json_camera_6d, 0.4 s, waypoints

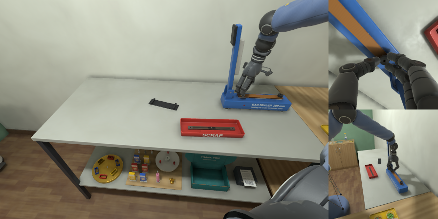R 443 -104 868, -5 75 66, -76 40 -51, 13, tips 0 -19 176, 15 18 178, -15 15 178. Camera 591, 0 -76 -65
{"arm": {"position": [0.443, -0.104, 0.868], "rotation": [0.647, 0.528, -0.550, -0.761, 0.401, -0.510], "gripper": 0.013, "thumb": [0.000, -0.019, 0.176], "index": [0.015, 0.018, 0.178], "middle": [-0.015, 0.015, 0.178]}}

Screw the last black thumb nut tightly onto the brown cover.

{"arm": {"position": [0.443, -0.102, 0.866], "rotation": [-0.116, 0.649, -0.752, -0.992, -0.112, 0.056], "gripper": 0.000, "thumb": [0.000, -0.009, 0.172], "index": [0.015, 0.010, 0.175], "middle": [-0.015, 0.006, 0.174]}}
